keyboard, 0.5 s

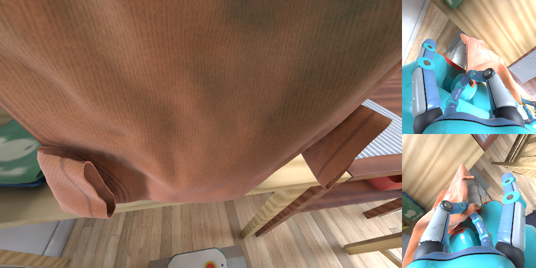R 149 -89 102, 1 100 -1, 9 -1 -100, 1, tips 0 -9 121, 75 0 122, 0 5 119, -75 0 122. L -102 -153 74, 0 100 0, -7 0 100, 0, tips 0 4 120, 76 0 122, 0 -5 118, -78 0 121. Base. Head -8 45. Camera 253, 0 71 71, 100 0 0

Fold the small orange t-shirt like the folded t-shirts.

R> a1 f38 w15 x1 L> a3 f35 w18 q3
